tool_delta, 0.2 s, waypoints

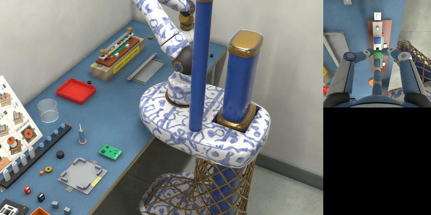R 118 1158 1777, 1 100 3, 50 2 -87, 20, tips 0 -18 147, 17 10 147, -13 8 146. Base. Camera 1275, 0 64 77, 100 0 0

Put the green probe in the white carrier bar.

R485509523499500500486t500509496i489491494m509494495 B500500500
